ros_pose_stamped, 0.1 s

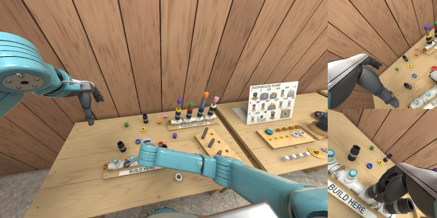R 408 25 126, 0 1 -100, 100 -1 0, 33, tips 15 22 124, 21 70 125, 4 70 125. L 441 172 440, 0 0 -100, -100 0 0, 96, tips 15 12 123, 21 -106 124, 4 -106 125. Base. Camera 122 -15 701, 72 -13 -68, -17 -98 0
right_pose: {position: {x: 0.4078, y: 0.0254, z: 0.1263}, orientation: {x: -0.710, y: -0.704, z: -0.002, w: 0.003}}
right_gripper: {position: 0.0325}
right_thumb: {thumb_x: 0.0146, thumb_y: 0.0225, thumb_z: 0.1243}
right_index: {index_x: 0.0210, index_y: 0.0700, index_z: 0.1251}
right_middle: {middle_x: 0.0041, middle_y: 0.0699, middle_z: 0.1251}
left_pose: {position: {x: 0.4405, y: 0.1720, z: 0.4397}, orientation: {x: 0.707, y: -0.707, z: 0.000, w: 0.000}}
left_gripper: {position: 0.0960}
left_thumb: {thumb_x: 0.0152, thumb_y: 0.0120, thumb_z: 0.1231}
left_index: {index_x: 0.0212, index_y: -0.1057, index_z: 0.1242}
left_middle: {middle_x: 0.0041, middle_y: -0.1062, middle_z: 0.1253}
base: {forward: 0.0000, left: 0.0000, turn_left: 0.000}

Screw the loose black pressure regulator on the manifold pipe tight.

right_pose: {position: {x: 0.4078, y: 0.0253, z: 0.1273}, orientation: {x: -0.811, y: -0.585, z: 0.002, w: 0.000}}
right_gripper: {position: 0.0176}
right_thumb: {thumb_x: 0.0159, thumb_y: 0.0341, thumb_z: 0.1224}
right_index: {index_x: 0.0211, index_y: 0.0618, index_z: 0.1233}
right_middle: {middle_x: 0.0044, middle_y: 0.0649, middle_z: 0.1242}
left_pose: {position: {x: 0.4406, y: 0.1723, z: 0.4394}, orientation: {x: 0.707, y: -0.707, z: 0.000, w: 0.000}}
base: {forward: 0.0001, left: 0.0001, turn_left: 0.000}
